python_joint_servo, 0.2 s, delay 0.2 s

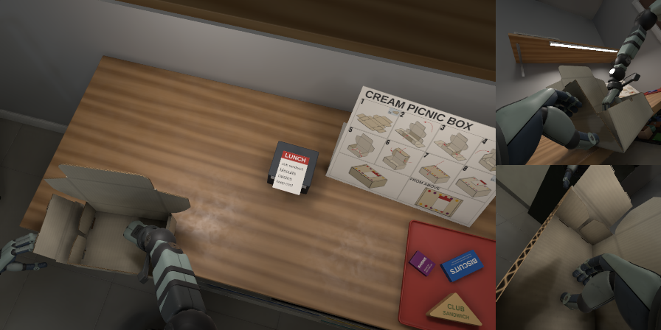R joints 110 8 35 86 0 -18 -73, 515 20 874, -2 1 -100, 24 97 0, 32, tips 14 16 104, 17 60 105, 4 61 105, -10 63 102. L joints 155 100 -22 118 -28 -28 -92, 400 220 941, 36 -81 -47, -65 14 -74, 52, tips 12 -7 105, 18 -72 105, 3 -72 105, -10 -72 102. Torso joints 735. Base. Camera 406 -318 1952, 35 11 -93, 30 -95 0
right.servo_j([1.924, 0.142, 0.611, 1.494, -0.007, -0.310, -1.268])
right.gripper.move(0.032)
right.move_thumb(0.014, 0.016, 0.104)
right.move_index(0.017, 0.060, 0.105)
right.move_middle(0.004, 0.061, 0.105)
right.move_ring(-0.010, 0.063, 0.102)
left.servo_j([2.702, 1.753, -0.377, 2.062, -0.490, -0.490, -1.613])
left.gripper.move(0.052)
left.move_thumb(0.012, -0.007, 0.105)
left.move_index(0.018, -0.072, 0.105)
left.move_middle(0.003, -0.072, 0.105)
left.move_ring(-0.010, -0.072, 0.102)
torso.move(0.735)
base.move(0.000, 0.000, 0.000)

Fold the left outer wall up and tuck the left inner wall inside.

right.servo_j([1.895, 0.143, 0.605, 1.483, -0.016, -0.307, -1.279])
right.gripper.move(0.028)
right.move_thumb(0.013, 0.020, 0.104)
left.servo_j([2.786, 1.779, -0.237, 2.067, -0.168, -0.523, -1.813])
left.gripper.move(0.053)
left.move_index(0.019, -0.073, 0.105)
left.move_middle(0.003, -0.071, 0.105)
left.move_ring(-0.010, -0.071, 0.102)
